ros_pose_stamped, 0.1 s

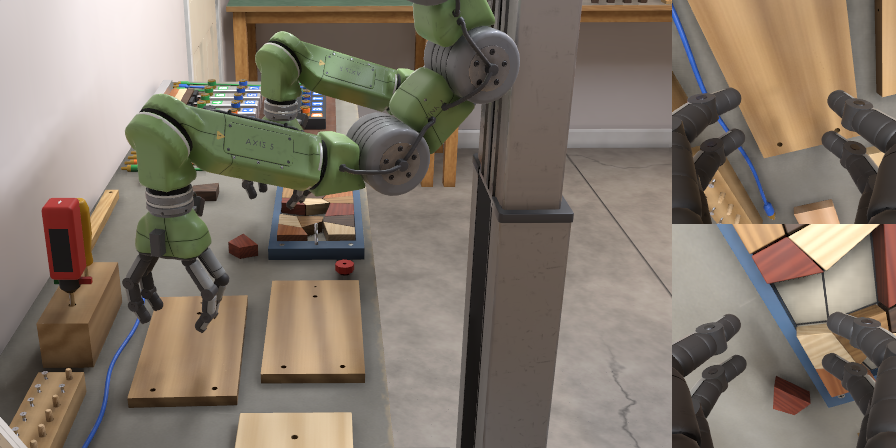R 290 -164 69, 7 -1 -100, -89 46 -7, 65, tips 19 -40 147, 18 40 147, -18 40 146, -18 -40 147. L 396 318 90, 0 0 -100, -96 29 0, 65, tips 19 40 146, 18 -41 147, -18 -41 147, -18 41 147. Base. Camera 189 1386 679, -1 -92 -40, -100 1 0
right_pose: {position: {x: 0.2896, y: -0.1639, z: 0.0694}, orientation: {x: -0.521, y: 0.853, z: -0.022, w: 0.027}}
right_gripper: {position: 0.0645}
right_thumb: {thumb_x: 0.0187, thumb_y: -0.0401, thumb_z: 0.1466}
right_index: {index_x: 0.0184, index_y: 0.0405, index_z: 0.1465}
right_middle: {middle_x: -0.0184, middle_y: 0.0397, middle_z: 0.1465}
right_ring: {ring_x: -0.0184, ring_y: -0.0405, ring_z: 0.1467}
left_pose: {position: {x: 0.3956, y: 0.3183, z: 0.0898}, orientation: {x: -0.596, y: 0.803, z: -0.001, w: 0.002}}
left_gripper: {position: 0.0647}
left_thumb: {thumb_x: 0.0189, thumb_y: 0.0402, thumb_z: 0.1463}
left_index: {index_x: 0.0184, index_y: -0.0405, index_z: 0.1469}
left_middle: {middle_x: -0.0184, middle_y: -0.0407, middle_z: 0.1470}
left_ring: {ring_x: -0.0184, ring_y: 0.0407, ring_z: 0.1467}
base: {forward: 0.0000, left: 0.0000, turn_left: 0.000}

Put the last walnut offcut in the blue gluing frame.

right_pose: {position: {x: 0.3488, y: -0.1769, z: 0.0689}, orientation: {x: -0.433, y: 0.901, z: -0.025, w: 0.024}}
right_gripper: {position: 0.0647}
right_thumb: {thumb_x: 0.0187, thumb_y: -0.0402, thumb_z: 0.1466}
right_index: {index_x: 0.0184, index_y: 0.0404, index_z: 0.1465}
right_middle: {middle_x: -0.0184, middle_y: 0.0399, middle_z: 0.1465}
right_ring: {ring_x: -0.0184, ring_y: -0.0401, ring_z: 0.1467}
left_pose: {position: {x: 0.3961, y: 0.3178, z: 0.0896}, orientation: {x: -0.596, y: 0.803, z: 0.000, w: 0.002}}
left_gripper: {position: 0.0646}
left_thumb: {thumb_x: 0.0189, thumb_y: 0.0404, thumb_z: 0.1463}
left_middle: {middle_x: -0.0184, middle_y: -0.0403, middle_z: 0.1470}
left_ring: {ring_x: -0.0184, ring_y: 0.0403, ring_z: 0.1467}
base: {forward: 0.0000, left: -0.0003, turn_left: 0.000}
